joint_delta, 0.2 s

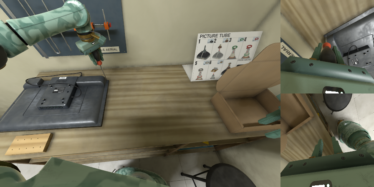R joints 102 81 -75 136 -122 124 102, 355 -328 968, -1 1 -100, -100 0 1, 30. L joints 105 47 -90 77 124 -107 -55, 609 335 925, 7 -1 -100, -88 47 -6, 35. Torso joints 236. Base. Head 11 53. Camera 184 15 1262, 59 12 -80, 20 -98 0

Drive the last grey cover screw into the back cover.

R502500501500501503499500 L535510447516503554773465 T499 B500500500
